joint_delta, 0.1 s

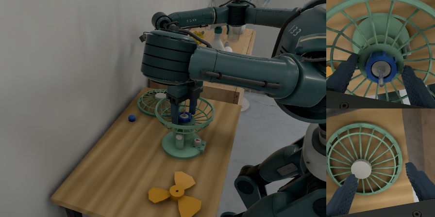R joints 85 17 -88 63 -94 88 -142, 574 -97 117, 0 0 -100, 14 -99 0, 74. L joints 109 39 -118 121 -85 69 -121, 368 138 125, -1 0 -100, -33 -94 0, 69. Torso joints 369. Base. Camera 93 811 633, 38 -74 -56, -88 -47 1

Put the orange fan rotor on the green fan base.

L508498491502505492780500 B500500500
